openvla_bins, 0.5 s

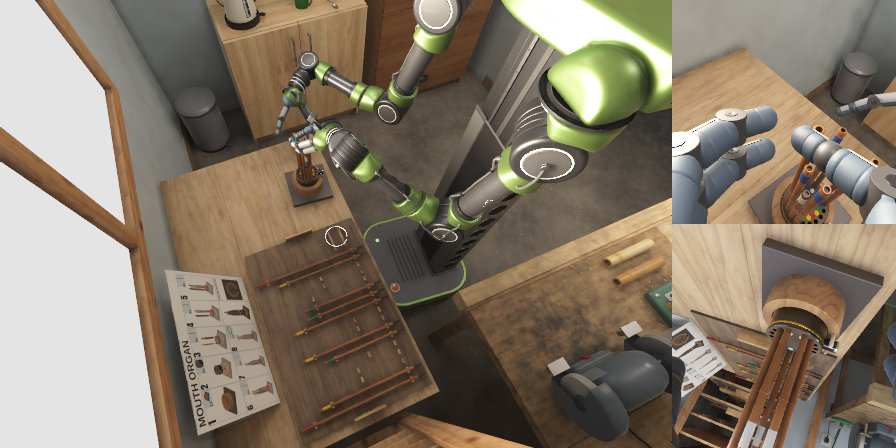R -150 -346 1261, 1 94 35, 82 -21 53, 126, tips 0 -75 146, 12 74 147, -12 74 147. L -115 -254 1010, -79 -8 61, 40 -82 41, 9, tips 0 13 144, 12 -13 146, -12 -13 146. Base. Camera 1911, 0 -45 -90

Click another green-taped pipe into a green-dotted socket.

128 128 128 128 128 128 255 128 128 128 128 128 128 128 128 128 116 218 139 112 151 76 27 128 131 129 128 126 129 128 126 129 128 128 128
